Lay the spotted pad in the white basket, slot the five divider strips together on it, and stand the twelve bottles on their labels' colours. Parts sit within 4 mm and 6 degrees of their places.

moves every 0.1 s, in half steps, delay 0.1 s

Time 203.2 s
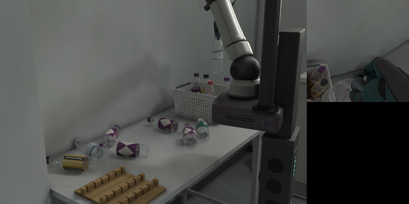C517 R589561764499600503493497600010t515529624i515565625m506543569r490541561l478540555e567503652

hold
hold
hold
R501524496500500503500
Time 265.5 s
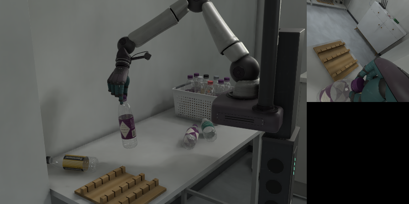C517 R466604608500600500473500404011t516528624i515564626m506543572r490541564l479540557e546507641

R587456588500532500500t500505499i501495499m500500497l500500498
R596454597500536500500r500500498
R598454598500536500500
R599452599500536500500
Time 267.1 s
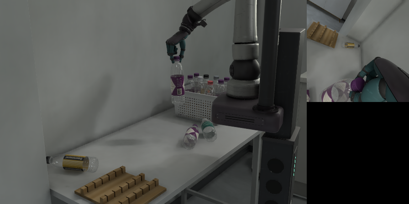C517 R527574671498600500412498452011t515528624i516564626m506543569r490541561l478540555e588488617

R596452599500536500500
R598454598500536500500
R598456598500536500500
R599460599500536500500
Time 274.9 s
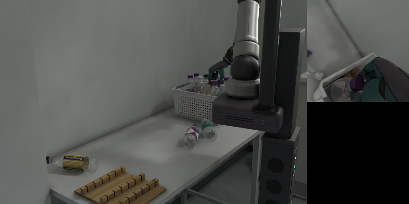C517 R581620727497600506402496519010t515529624i516564625m507544568r490541561l479540555e604508660

R500506497t500505499i500496499r500500499
R500504497t500501500i500498500r500499500
Rt500498500i500501500m500500501
Rt500496500i500503500r500500501
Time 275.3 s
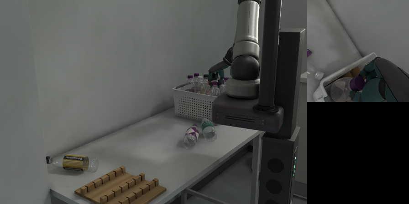C517 R581621727498600506402496519010t515530625i515565626m507544567r490541560l478540554e604508661

Rt500495500i500505500
Rt500491500i500510500m500500502r500500502l500500502
Ri500507500r500499503
Rm500501503
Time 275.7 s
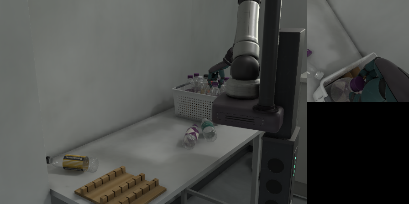C517 R581621727498600506402496519018t515524625i515570626m507544568r490541561l478540555e604508661

Rm500500504r500499503l500500502
Rm500500504r500500502
Rr500500502
Rl501500501
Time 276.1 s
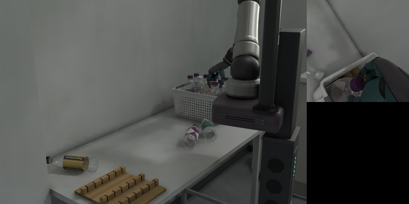C517 R581621727498600506402496519025t515519625i515574626m507544573r490540564l478540557e604508661

Rr500500501
hold
Rl500499501
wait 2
R500468497t500499500i500502500
R494440498500500497500
R471426499500498486500
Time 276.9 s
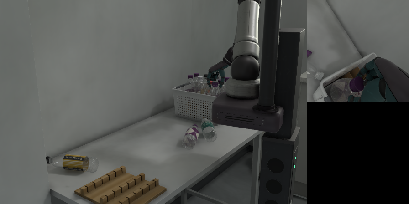C517 R581619727497600506402496519026t515518625i515575626m507544574r490540566l478539559e604508661

R445434498500496473500t500499500
R421458498500494461500
R411478498501492457500
R407492493503490453500
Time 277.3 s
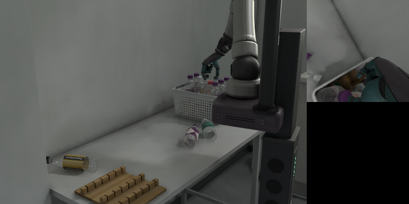C517 R573609728512599506402511516028t515518625i515576626m507544574r490540566l478539559e595502654

R409498487505488455500
R412500472511486456500
R421500457516482460500
R444500427522478472500
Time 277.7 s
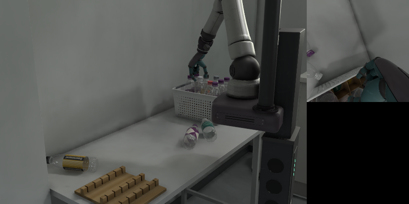C517 R558609726537592511407536511028t515517625i515576626m507544574r490540566l478539559e580500651

R472502400526476487500
R509520389527478507500
R533542394523480519500
R542568419518486523500
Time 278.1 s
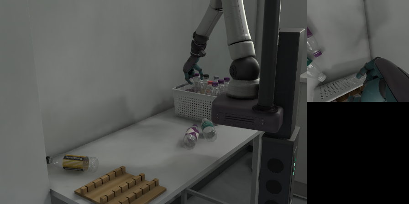C517 R554610711540587529409541504028t515517625i515576626m507544574r490540566l478539559e577494638

R537584443513492519500
R532592461509496516500
R529592466506498512500
R529588469505496511500
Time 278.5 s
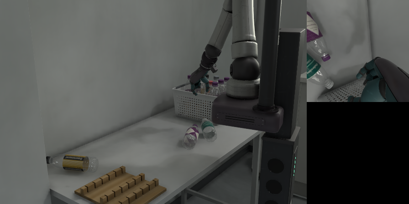C517 R560624701529588537405530503028t515517625i515576626m507544574r490540566l478539559e590494641

R528588473506496512500
R529600483505496513500
R527606497507498515500
R524598512
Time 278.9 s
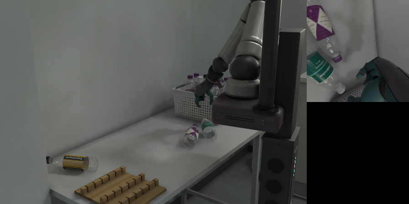C517 R564640698523589540403524501028t515517625i515576626m507544574r490540566l478539559e617509656

R516576516
R509546511
hold
hold
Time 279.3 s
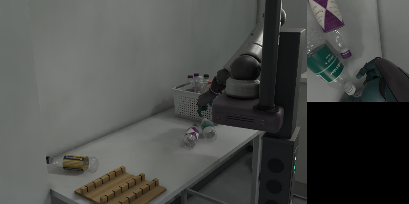C517 R567653700520589542402521502028t515517625i515576626m507544574r490540566l478539559e634528666

hold
hold
R493516510t500501500i500499500
R489534519t500502500i500498500
R488550528500498500500t500506499i500494499m500500499r500500499
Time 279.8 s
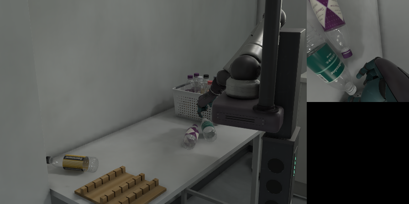C517 R566654701520589542402521502027t515518625i515576626m507544574r490540566l478539559e634530666

R492554529t500501500i500499500m500500501r500501500
R499550526t500501500i500499500r500500501
R502544521r500500501
R505530513
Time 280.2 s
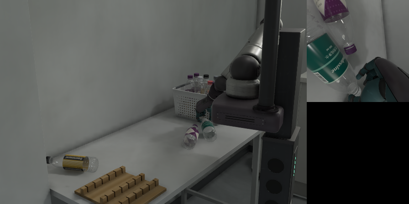C517 R565663706519589542402521501023t515520624i515573626m507544574r490540566l478539559e633538672

hold
hold
Rt500505500i500495500
hold
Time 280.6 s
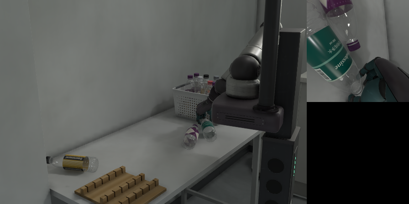C517 R566666707519589542402521501023t515520624i515573626m507544575r490540566l478539559e634542674

Rt500505500i500494500
Rt500505500i500494500
Rt500504500i500494500
Rt500505500i500494500
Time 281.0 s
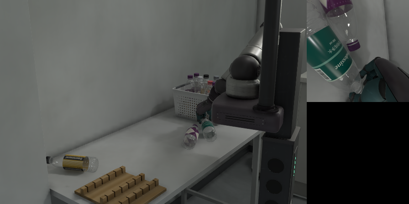C517 R566666707519589542402521501013t515527625i515566626m507544575r490540566l478539559e634542674

Rt500501499i500498499
Rt501506498i501494498m500500499r500500499
Rt501510497i502490497m500500497r500500497l501500498
Rt501512497i502489497
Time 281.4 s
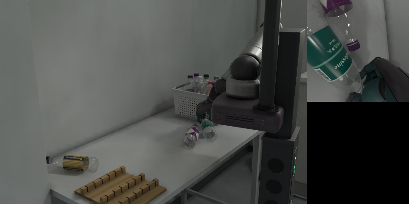C517 R566666707519589542402521501011t515528624i515564625m507544574r490540566l478539559e634542674

Rm500500497r500500497l501501497
Rm500500497r500500497
Rm500500497r500500497l501500498
Rm500500497r500500497l500500498
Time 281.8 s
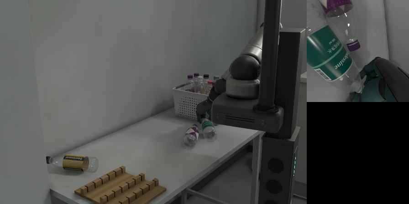C517 R566666707519589542402521501010t515529624i516563625m507544570r490540562l479540556e634542674

hold
Rm500500497r500500497l500500498
hold
R500484493t501508498i501492498m500500497r500501498l500501498
R500454483499500502500t500506499i500494499m500500497
R499422470495500504500t500504499i500496499m500500499r499502500
